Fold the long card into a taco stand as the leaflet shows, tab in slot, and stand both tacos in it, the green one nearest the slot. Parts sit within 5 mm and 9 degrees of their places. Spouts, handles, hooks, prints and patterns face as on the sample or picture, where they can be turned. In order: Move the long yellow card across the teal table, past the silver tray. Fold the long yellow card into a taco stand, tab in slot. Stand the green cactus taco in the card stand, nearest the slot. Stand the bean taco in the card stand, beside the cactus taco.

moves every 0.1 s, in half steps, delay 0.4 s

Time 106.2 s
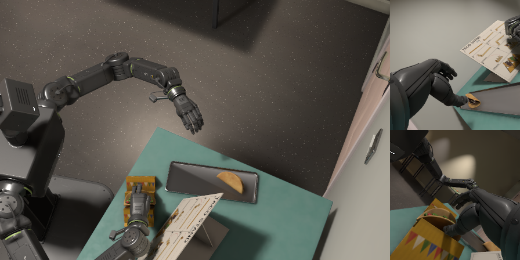C559 R455875408500581558501442581051t512507605i520570605m505571605r492535548l482534544e396869325 L498854462535571439465570562052t513493604i517429605m503429605r490429602l477427592e426876545

R497464490r500499504l500500502
R498454495r500499503l500500503e506478500
R497450497e508474501
R498454499r500500502l501498503
R498462499l501499503
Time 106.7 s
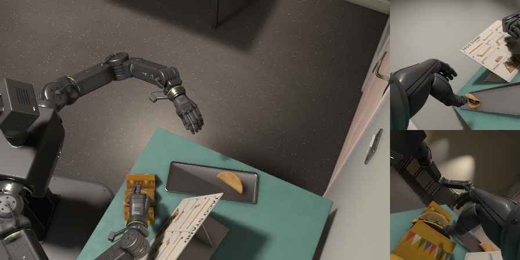C559 R455870405500581558501442581050t513508605i520570605m505571605r492535550l482534545e396867325 L498854462535571439465570562052t513493604i517429605m503429605r490429602l477427592e426876545

R498470499r500500502
Rr500500502
R498490499
hold
hold
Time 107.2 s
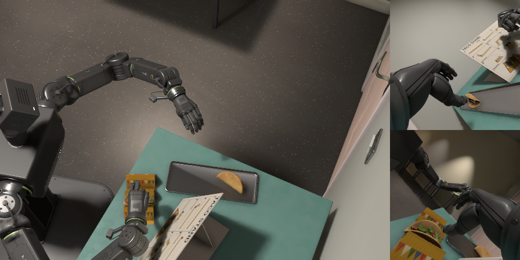C559 R455861404500582558501442582050t513508605i520570605m505571605r492534554l482533549e397863325 L498854462535571439465570562052t513493604i517429605m503429605r490429602l477427592e426876545

hold
R520504510493510502500t500501500i500499500m500499500
R544508519487520501500t500504500i500498500m500498500
R579516535476534501500t500501500i500499500m500499500
R607522545468544500500e557454541
R623526554463552496500e563442552
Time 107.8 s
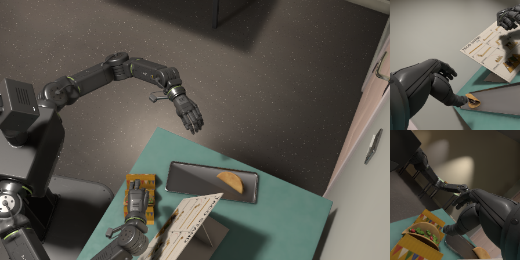C559 R455860404500581558501442581050t513508605i520570605m505571605r492534555l482533550e398862325 L498854462535571439465570562052t513493604i517429605m503429605r490429602l477427592e426876545

R630528557463554490500e566440562
R632526557465554484500e568442573
R633528555465554480500e566440583
R633528555467552474500e565442593
R633528555469548469500
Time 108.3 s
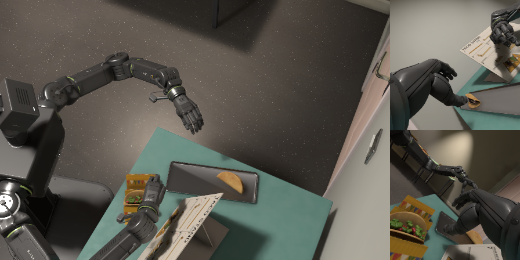C559 R472864411510590543521456587047t513509605i520569605m505569605r492534555l482533550e407856331 L498854462535571439465570562052t513493604i517429605m503429605r490429602l477427592e427876545

R633528555469544463500
R629530554471540459500
R616526549475532458500
R601522543479524460500
R577516534483516466500
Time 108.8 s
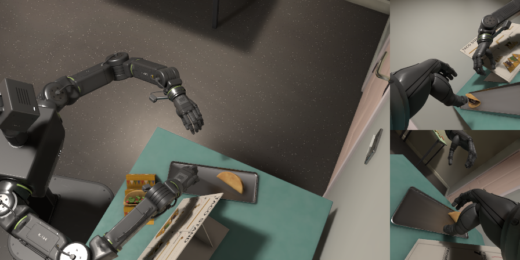C559 R500870421531594513548473583047t513509605i520569605m505569605r492534555l482533550e420844348 L498854462535571439465570562052t513493604i517429605m503429605r490429602l477427592e426876545

R556512526487512473500
R533508515
hold
hold
hold
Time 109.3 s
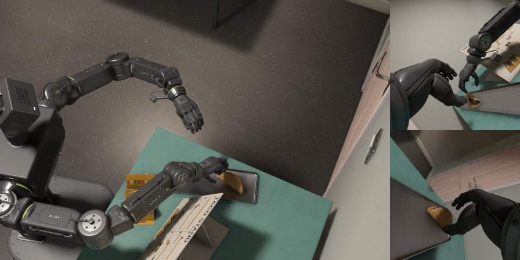C559 R524875430554583489558472576047t513509605i520569605m505569605r492534555l482533550e429843370 L498854462535571439465570562052t513493604i517429605m503429605r490429602l477427592e426876545

R498498499501500498500
hold
hold
hold
R500506496
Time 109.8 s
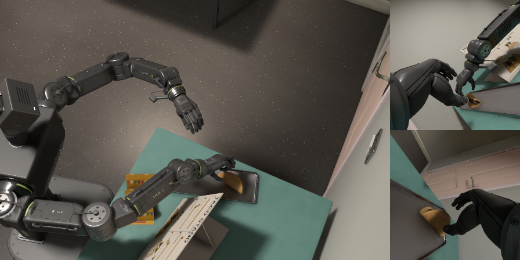C559 R529876432559579484559471575047t513509605i520569605m505569605r492534555l482533550e431845376 L498854462535571439465570562052t513493604i517429605m503429605r490429602l477427592e426876545

R505516493
R512530492
R518540492498500499500e506522524
R519542490
R516536491
R511528494
R507522494
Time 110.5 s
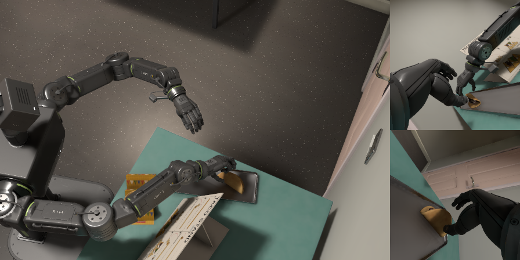C559 R530879432560579484559470575047t513509605i520569605m505569605r492534555l482533550e431846376 L498854462535571439465570562052t513493604i517429605m503429605r490429602l477427592e426876545

hold
R499504497
hold
hold
hold
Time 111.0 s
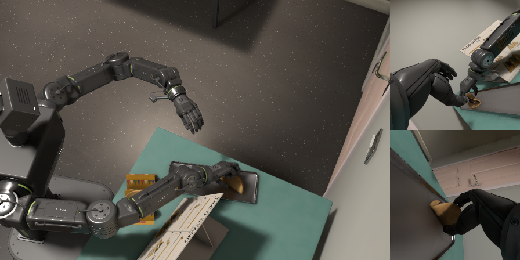C559 R534886430560578483559471576047t513509605i520569605m505569605r492534555l482533550e432850380 L498854462535571439465570562052t513493604i517429605m503429605r490429602l477427592e426876545

hold
hold
R494498498
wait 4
R496500499
R496504499
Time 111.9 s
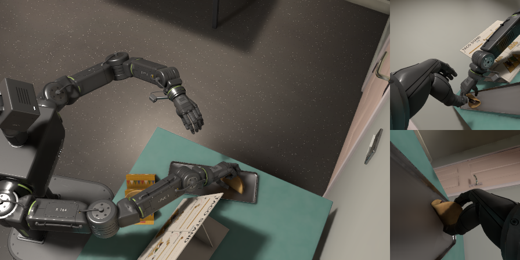C559 R535887430560578483559471576047t513509605i520569605m505569605r492534555l482533550e432851380 L498854462535571439465570562052t513493604i517429605m503429605r490429602l477427592e426876545

R496506499
R496508499
R496506499
R496506499
hold
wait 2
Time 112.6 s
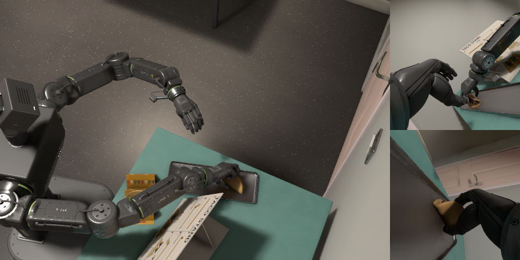C559 R535888430560578483559471576047t513509605i520569605m505569605r492534555l482533550e432852380 L498854462535571439465570562052t513493604i517429605m503429605r490429602l477427592e426876545

Rt501504500i500495500m500495500
R496500499
Rt501505500i500495500m500495500
Rt500499500i499500500m500494500
Rt501504500i499498500m500498500
Rt501509499i499496500m500497499r500500498l500500498
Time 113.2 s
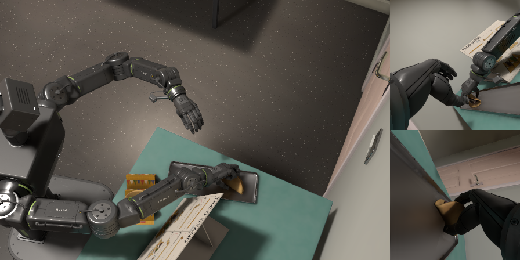C559 R535889430560578483559471576046t512510605i520568605m505568606r492534555l482533550e432852380 L498854462535571439465570562052t513493604i517429605m503429605r490429602l477427592e426876545

Rt502514498i500494499m500496498
Rt501513498m500495498r500500497
R496500499t501513498i500493499m500493498l501500498
Rr500500498
Rr500500498l501500498
hold
Rr500500498l500500498
hold
Rr500500498l500500498
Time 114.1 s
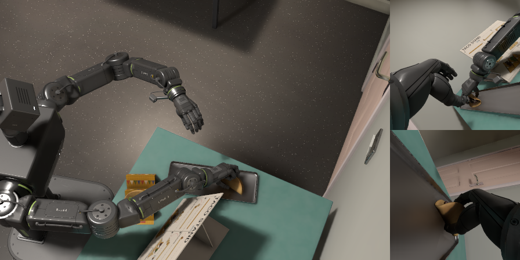C559 R535889430560578483559471576039t512513604i520566605m505564605r492534552l483533547e432852380 L498854462535571439465570562052t513493604i517429605m503429605r490429602l477427592e426876545

hold
R496498499
R496486499
R496472499r500501499l500501499
R496450499
R494430500
R487410499503498499500
R475400499503494499500i499493499r499501500l500501500e492450477
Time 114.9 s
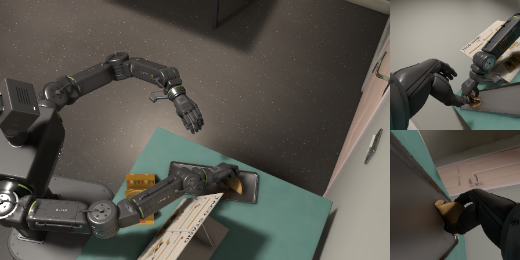C559 R535888430560578484559471576039t512513604i520565605m506564605r492533548l482533544e432852380 L498855462535571439465570562052t513493604i517429605m503429605r490429602l477427592e426876545

R445422494505488498500e483450438
R411450492510480497500
R387478488512474496500
R376488489512472496500r500501499
R373492490511470498500
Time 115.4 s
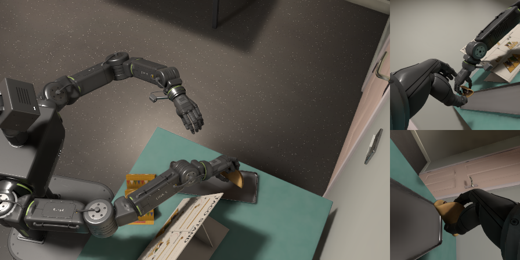C559 R533873430560578485557470576039t512513604i520565605m506564605r492535547l482535543e431845378 L498854462535571439465570562052t513493604i517429605m503429605r490429602l477427592e426876545

R372492492511470498500e450504401
R374494492511470498500e448504412
R374494492511470498500e444504416
R375494490511470498500e443504425
R375494490511470498500
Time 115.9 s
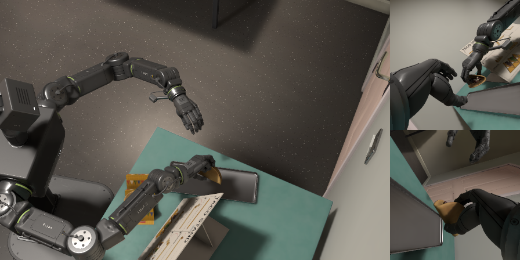C559 R511868429564577502542463583039t513513604i520565605m506564605r491536547l482535543e424840356 L498854462535571439465570562052t513493604i517429605m503429605r490429602l477427592e426876545

R374494492511470498500
R374494492511470498500
R374494492511470498500
R376494493511470498500
R384496494511472498500e436482456
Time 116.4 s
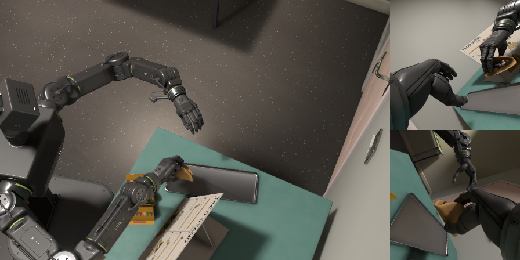C559 R486866428564574521523455586039t513513604i520565605m506564605r491536547l482535543e412842338 L498854462535571439465570562052t513493604i517429605m503429605r490429602l477427592e426876545

R399500495511476498500e444478468
R426518497506482500500e465494480
R453534499504490500500e480516484
R476542501502494501500e500530496
R489538502e502532494
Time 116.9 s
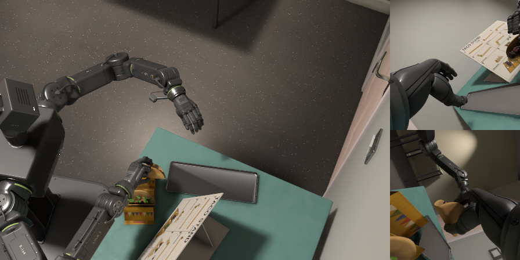C559 R461865427560570539505449586039t513513604i520565605m506564605r491536547l482535543e399842326 L498854462535571439465570562052t513493604i517429605m503429605r490429602l477427592e427876545

R495524502e503522497
Re503510499
hold
hold
hold
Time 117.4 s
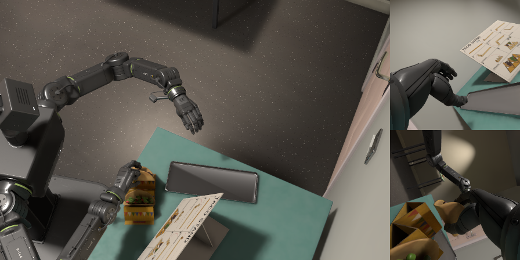C559 R454871426557569545499446584039t513513604i520565605m506564605r491536547l482535543e394844323 L498854462535571439465570562052t513493604i517429605m503429605r490429602l477427592e427876545

hold
hold
R499498502
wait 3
R497500501
R497504503
R496508505499500502500
